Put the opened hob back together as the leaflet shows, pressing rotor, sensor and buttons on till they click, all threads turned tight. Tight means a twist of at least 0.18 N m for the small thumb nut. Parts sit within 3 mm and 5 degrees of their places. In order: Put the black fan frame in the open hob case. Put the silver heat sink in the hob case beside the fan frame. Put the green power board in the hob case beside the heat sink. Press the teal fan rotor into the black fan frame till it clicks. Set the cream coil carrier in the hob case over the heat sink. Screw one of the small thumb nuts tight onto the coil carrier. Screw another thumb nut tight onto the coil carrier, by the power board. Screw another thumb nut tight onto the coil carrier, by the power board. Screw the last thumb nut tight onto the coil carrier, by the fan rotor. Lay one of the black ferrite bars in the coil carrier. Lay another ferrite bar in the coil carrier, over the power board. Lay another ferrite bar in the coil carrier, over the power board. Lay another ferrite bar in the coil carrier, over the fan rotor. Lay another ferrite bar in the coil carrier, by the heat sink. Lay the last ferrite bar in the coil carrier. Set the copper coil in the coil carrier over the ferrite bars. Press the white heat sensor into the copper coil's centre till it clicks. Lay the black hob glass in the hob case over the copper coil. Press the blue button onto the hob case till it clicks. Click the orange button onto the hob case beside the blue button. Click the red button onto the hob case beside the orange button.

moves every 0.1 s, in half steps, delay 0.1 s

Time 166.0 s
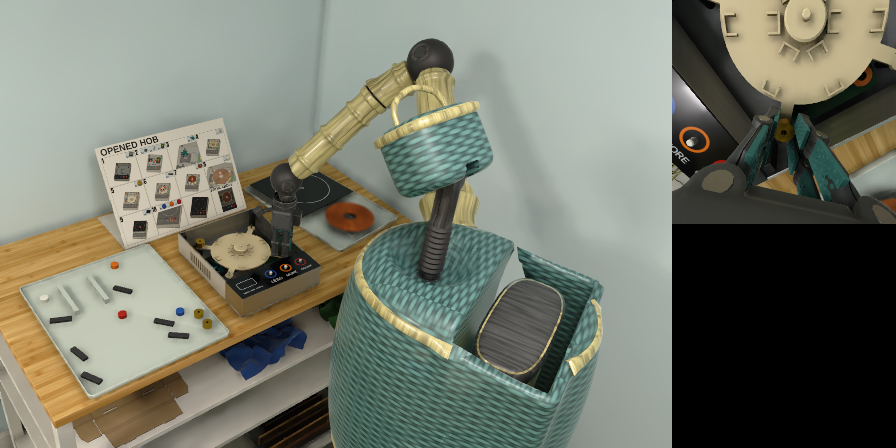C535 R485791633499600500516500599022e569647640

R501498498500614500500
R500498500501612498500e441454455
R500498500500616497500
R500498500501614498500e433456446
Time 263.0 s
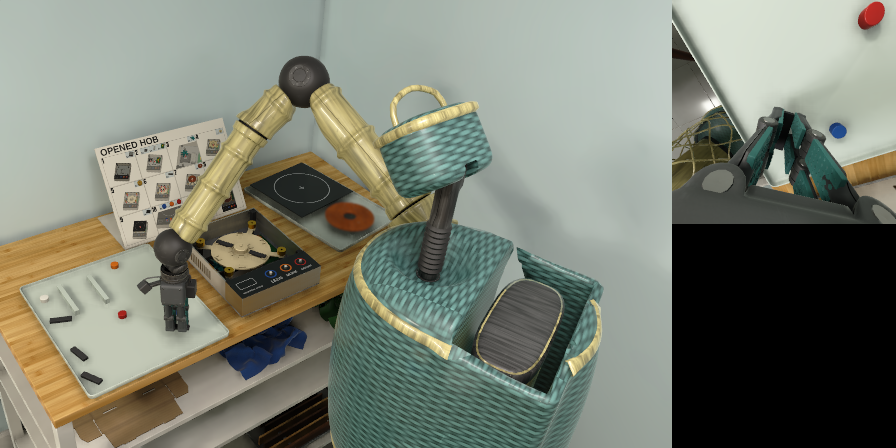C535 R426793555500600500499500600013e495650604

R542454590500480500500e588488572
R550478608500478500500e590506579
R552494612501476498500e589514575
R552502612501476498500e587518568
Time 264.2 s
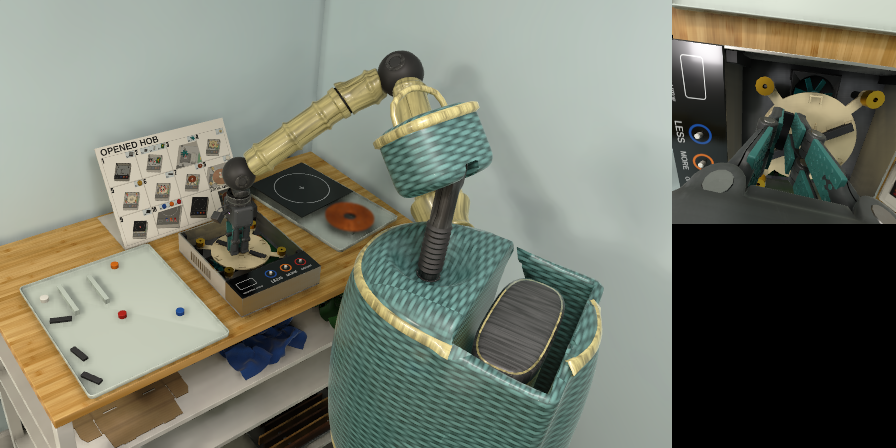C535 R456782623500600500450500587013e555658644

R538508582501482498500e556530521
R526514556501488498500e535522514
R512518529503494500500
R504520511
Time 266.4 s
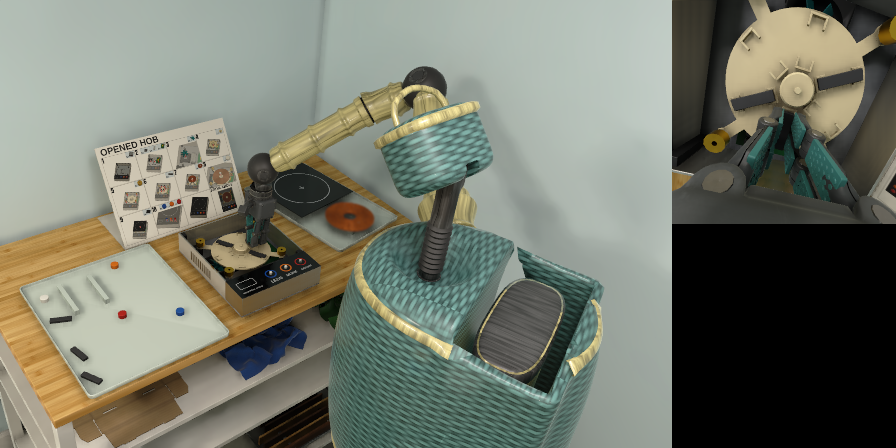C535 R466791642496600498438499578013e569669651

hold
hold
hold
hold
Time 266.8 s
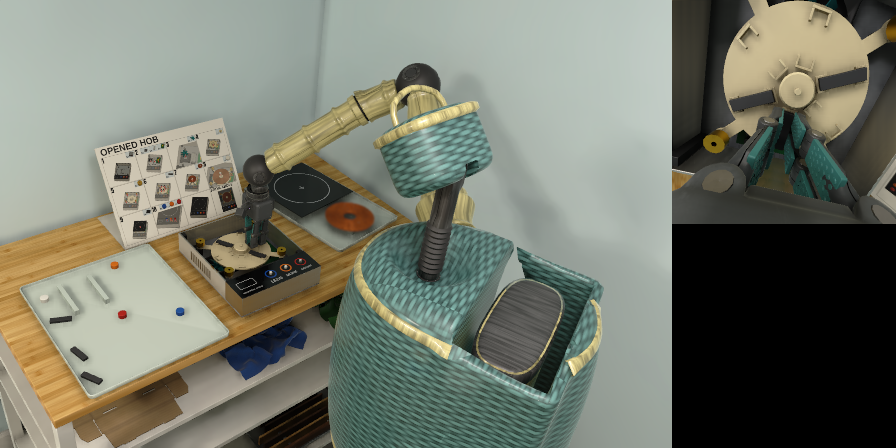C535 R466791642499600501438499578013e566667650

hold
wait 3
R498500499501500498510
R498500499501500498507
R500498497500500500500
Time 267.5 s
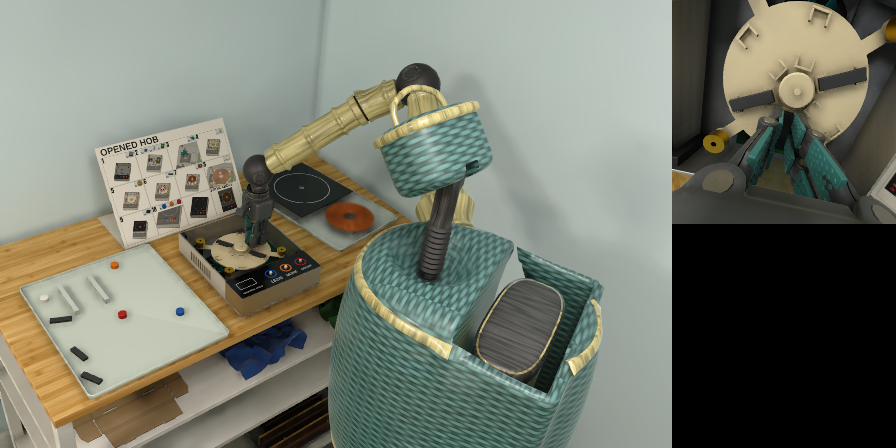C535 R466791642500600501438499578016e565667649

hold
hold
hold
R498500499
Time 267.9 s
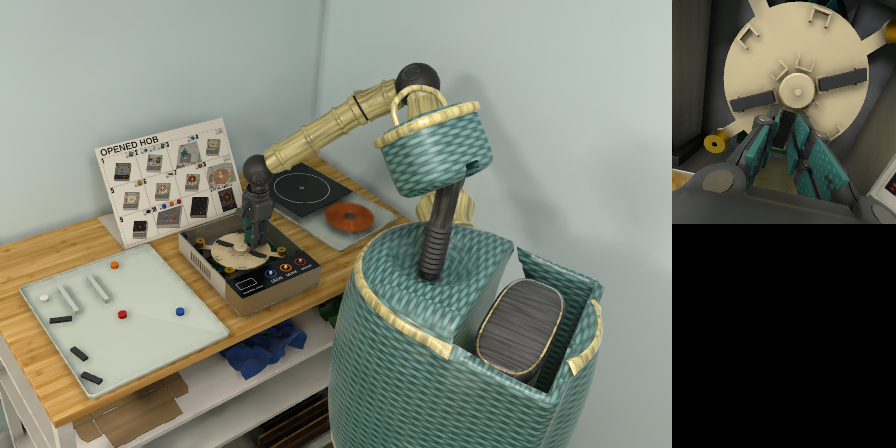C535 R466791642499600501438499578021e565667649

hold
hold
R500478500e513498500
R497456497e518490497
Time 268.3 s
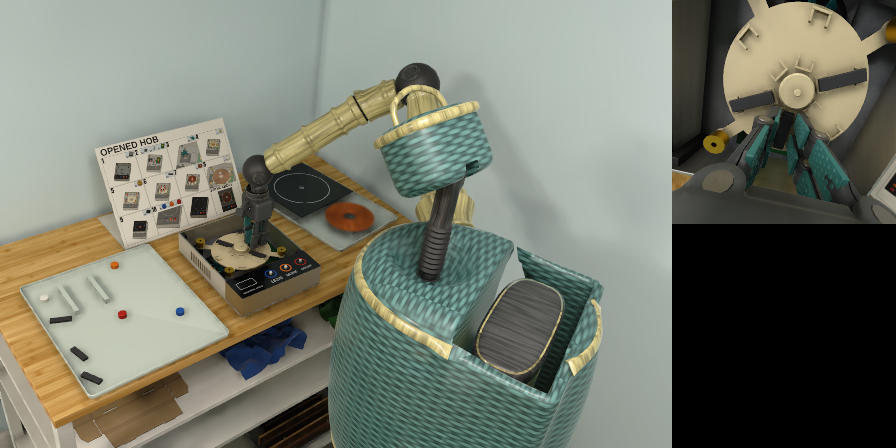C535 R466791642500600501438499578021e565667649

R485440487500502500500e505478491
R465440473500504500503e480472486
R435466453498506499500e439474480
R411494438500508500500e399482474
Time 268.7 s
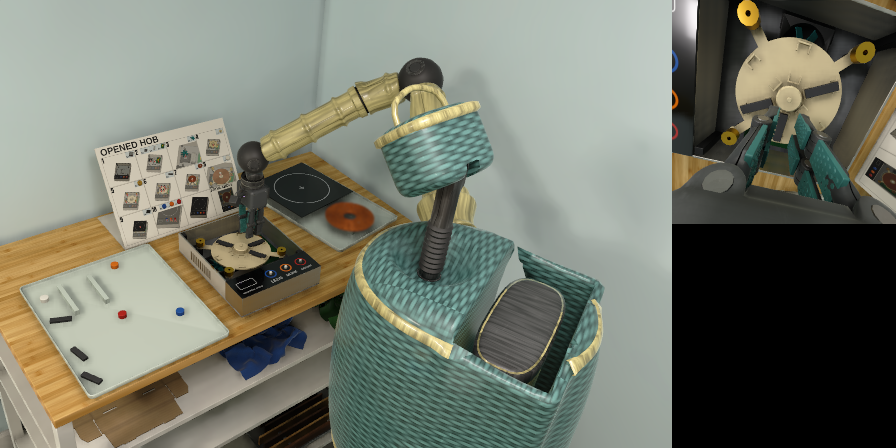C535 R460779638499600501440499580024e566663648

R398510429501510498500e382488469
R396512425500510500500e381494465
R399512425500510500500e386500461
R399510425499510502500e388504455
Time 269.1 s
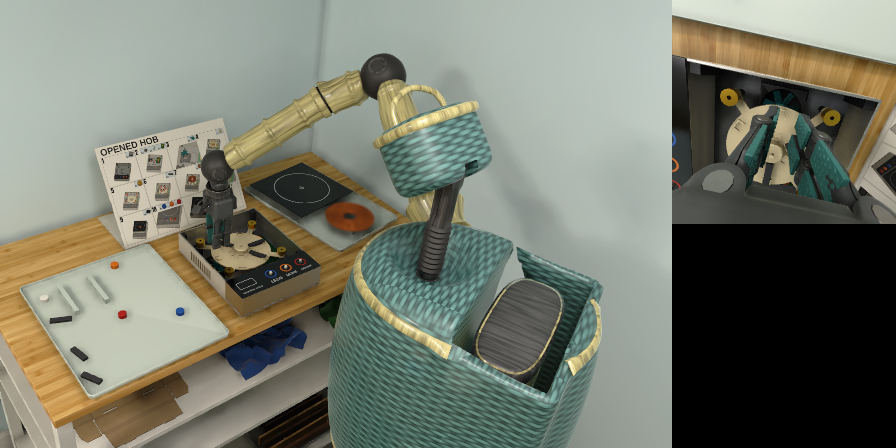C535 R438781623500600501445500584024e542660641

R396512425499510502500e393510454
R397514426502510501500e395516451
R397512426502512501500e399518446
R396512425500512503500e402522443
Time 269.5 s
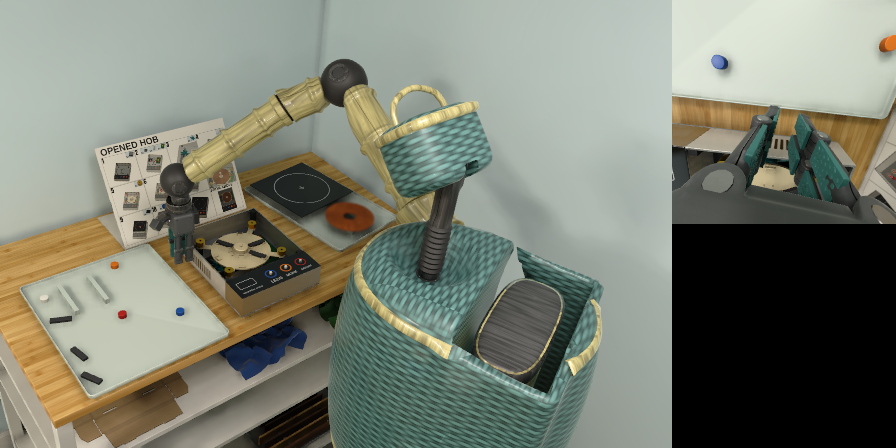C535 R416784606501600501452500588024e517662630

R394512427500510503500e404526440
R394512427499510502500e407530437
R396512428499510502500e411534432
R397512426502510501500e415540431
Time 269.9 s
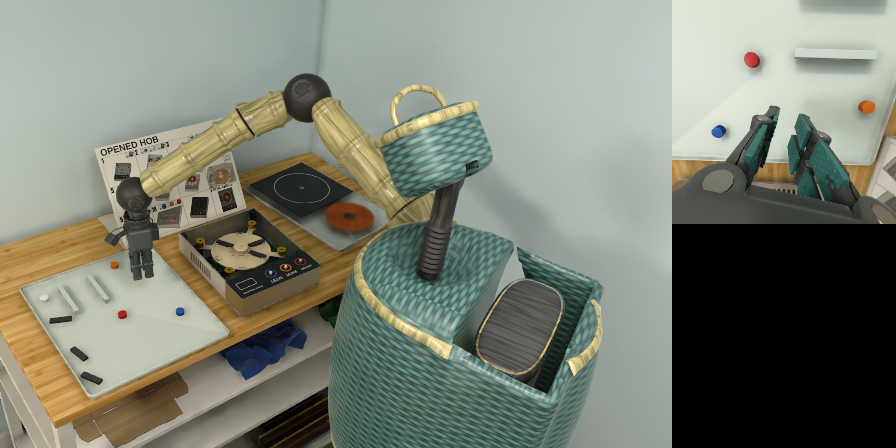C535 R393786590501600500460501592024e496667617

R397514426502510501500
R396512428500510503500
R396512428500510503500
R398512429502510501500e429560414
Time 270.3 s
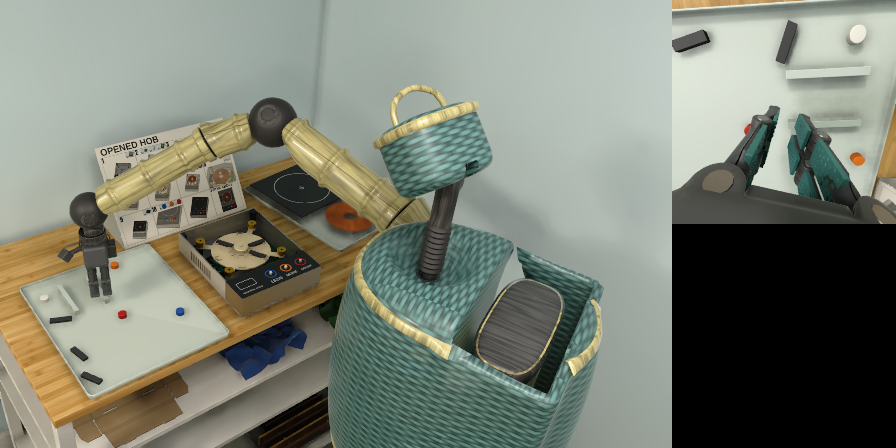C535 R370789573501600500467500594024e477677600

R410514437502510501500e440564423
R428518449500508503500
R456520471
R481522489
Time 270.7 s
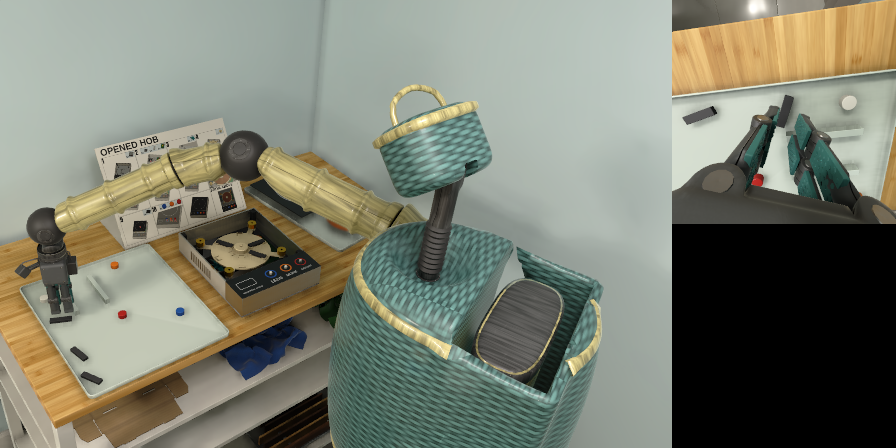C535 R352793560501600500473501596024e463691583

R494514500
hold
hold
hold
